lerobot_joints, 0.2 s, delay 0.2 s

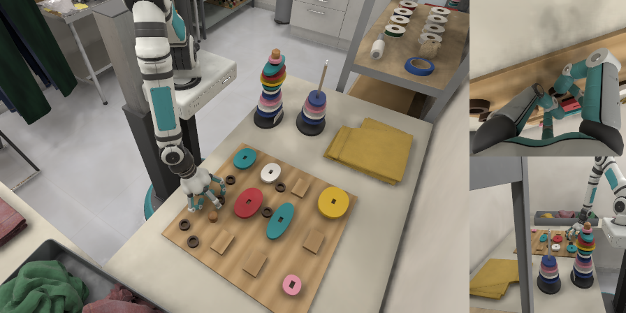R joints 54 33 135 77 23 -151, 354 -243 10, 36 14 -92, 85 34 39, 66, tips 0 28 100, 26 -8 108, 28 38 148, -28 39 147, -26 -8 108. Torso joints 690. Base. Camera 719 -626 842, -37 54 -76, 83 56 0
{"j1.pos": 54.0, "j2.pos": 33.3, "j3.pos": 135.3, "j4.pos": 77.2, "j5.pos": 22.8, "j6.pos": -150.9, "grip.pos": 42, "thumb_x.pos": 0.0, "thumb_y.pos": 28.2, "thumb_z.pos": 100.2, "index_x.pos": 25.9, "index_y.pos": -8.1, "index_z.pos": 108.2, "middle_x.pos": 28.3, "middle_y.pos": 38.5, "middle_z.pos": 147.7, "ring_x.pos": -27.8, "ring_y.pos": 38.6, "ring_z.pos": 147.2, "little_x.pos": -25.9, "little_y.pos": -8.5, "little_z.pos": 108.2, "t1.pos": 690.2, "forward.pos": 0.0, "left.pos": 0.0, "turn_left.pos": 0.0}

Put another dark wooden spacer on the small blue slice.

{"j1.pos": 54.0, "j2.pos": 33.3, "j3.pos": 135.3, "j4.pos": 77.2, "j5.pos": 22.8, "j6.pos": -150.9, "grip.pos": 26, "thumb_x.pos": 0.0, "thumb_y.pos": 28.1, "thumb_z.pos": 100.3, "index_x.pos": 25.4, "index_y.pos": -8.0, "index_z.pos": 109.0, "middle_x.pos": 17.7, "middle_y.pos": 24.5, "middle_z.pos": 146.2, "ring_x.pos": -18.4, "ring_y.pos": 24.8, "ring_z.pos": 146.9, "little_x.pos": -25.2, "little_y.pos": -8.0, "little_z.pos": 108.7, "t1.pos": 690.2, "forward.pos": 0.1, "left.pos": -0.1, "turn_left.pos": 0.0}
